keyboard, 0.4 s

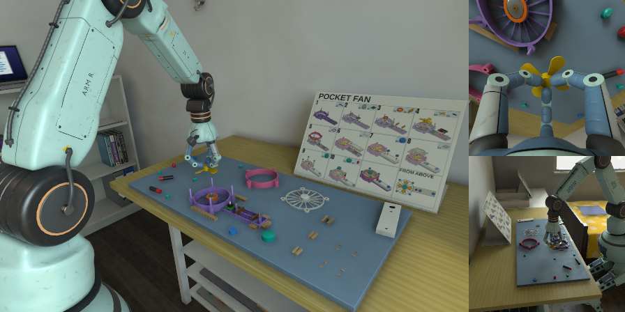R -113 356 830, 0 100 1, -72 -1 69, 15, tips 0 -16 133, 13 7 133, -14 7 133. Base. Camera 441, -2 37 93, 100 6 0

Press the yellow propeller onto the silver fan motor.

> d16 f4 s86 x15
